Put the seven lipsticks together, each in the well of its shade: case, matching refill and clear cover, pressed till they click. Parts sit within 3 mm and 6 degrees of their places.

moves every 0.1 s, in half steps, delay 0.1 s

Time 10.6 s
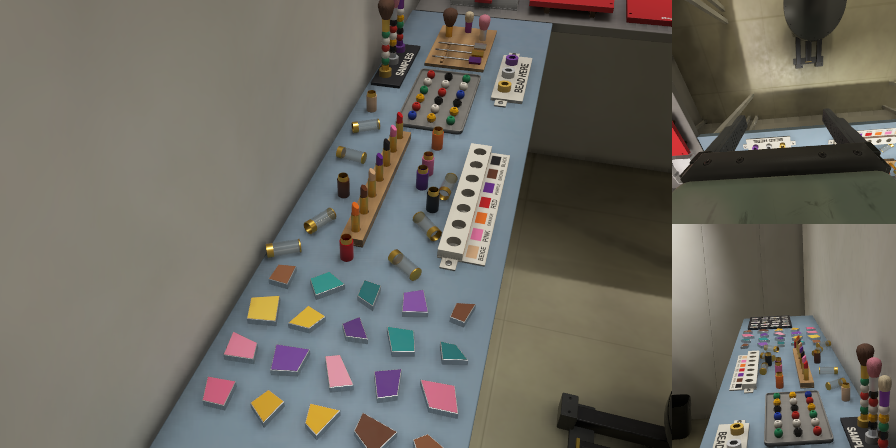C540 R642604532500600500469500405110e693516464

hold
B505500500
B519500500
B534500500
B543500500
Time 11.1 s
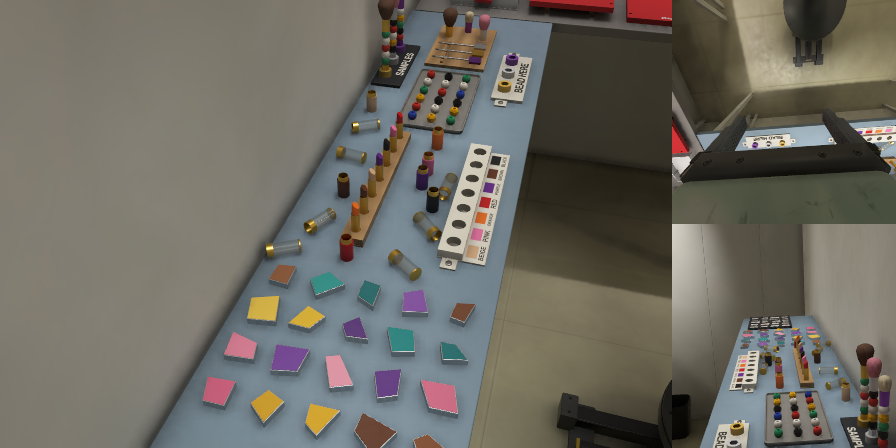C540 R635604535500600500469500405110e686516466

B541500500
B531500500
B514500500
hold
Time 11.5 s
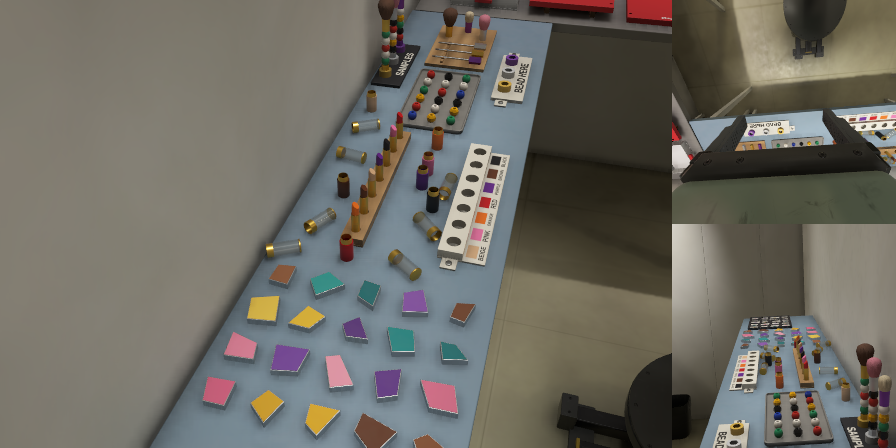C540 R621604539500600500469500405110e673516470

hold
hold
hold
hold
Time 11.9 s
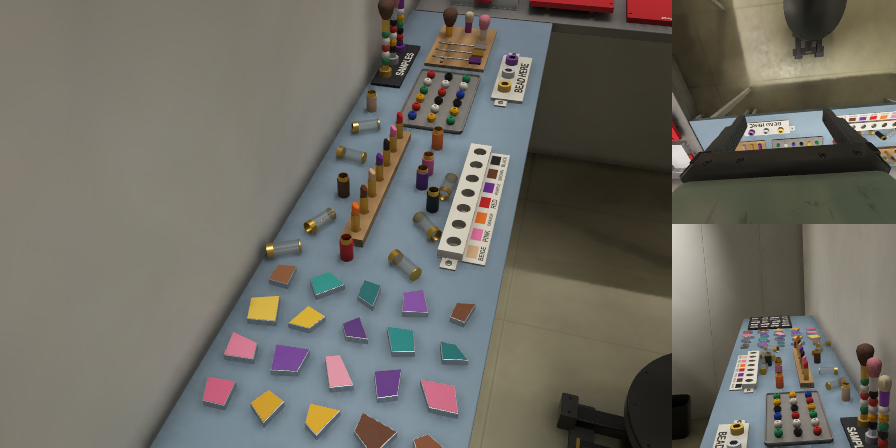C540 R622604539500600500469500405110e674516470

R474502502500502502500
R443506504503504505500
R411518508506506509500
R391528509507506511500
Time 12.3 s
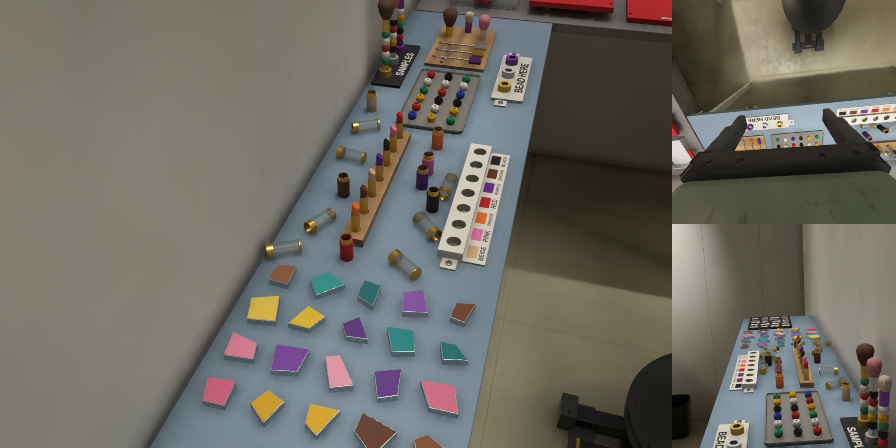C540 R611606540496600503467501406110e669518473

R381534511507508511500
R383536509507508511500
R383536509505508513500
R383538511505508513500
